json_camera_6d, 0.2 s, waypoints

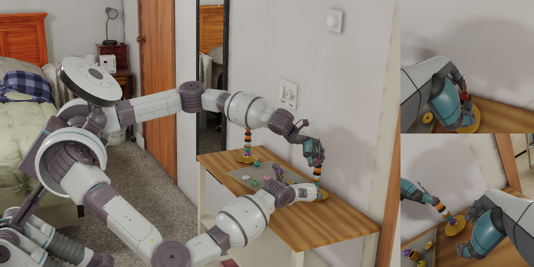R 389 228 1969, 5 18 98, 100 3 -5, 59, tips 22 19 153, 30 98 155, 6 98 154. L 480 126 2059, 38 93 -1, -58 23 -78, 16, tips 24 -32 134, 25 -83 136, 9 -54 88. Base. Camera 1787, 0 -94 -34
{"right": {"position": [0.389, 0.228, 1.969], "rotation": [0.041, -0.984, 0.175, 0.998, 0.032, -0.052], "gripper": 0.059, "thumb": [0.022, 0.019, 0.153], "index": [0.030, 0.098, 0.155], "middle": [0.006, 0.098, 0.154]}, "left": {"position": [0.480, 0.126, 2.059], "rotation": [0.724, -0.302, -0.620, -0.576, 0.230, -0.784], "gripper": 0.016, "thumb": [0.024, -0.032, 0.134], "index": [0.025, -0.083, 0.136], "middle": [0.009, -0.054, 0.088]}, "base": [0.000, 0.000, 0.000]}

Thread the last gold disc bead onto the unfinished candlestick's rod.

{"right": {"position": [0.389, 0.228, 1.969], "rotation": [0.041, -0.984, 0.175, 0.998, 0.033, -0.052], "gripper": 0.059, "thumb": [0.022, 0.019, 0.153], "index": [0.030, 0.097, 0.155], "middle": [0.006, 0.098, 0.155]}, "left": {"position": [0.479, 0.126, 2.059], "rotation": [0.724, -0.302, -0.620, -0.576, 0.229, -0.784], "gripper": 0.015, "thumb": [0.025, -0.033, 0.134], "index": [0.025, -0.084, 0.136], "middle": [0.009, -0.054, 0.092]}, "base": [0.000, 0.000, 0.000]}
